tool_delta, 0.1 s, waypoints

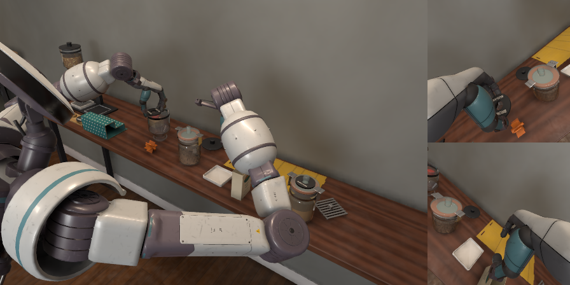R 73 614 1013, 0 100 -1, 40 1 92, 30, tips 25 23 133, 24 93 135, 9 54 93. L -258 613 1248, 0 100 0, -68 0 -73, 59, tips 21 -17 153, 30 -97 154, 6 -96 154. Base. Camera 834, 1 53 85, 100 -2 0

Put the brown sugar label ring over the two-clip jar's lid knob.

R500500500499501500499t500500500i500500500m500500500 L596472495501500505485t500490499i500507499m500503499 B499500500
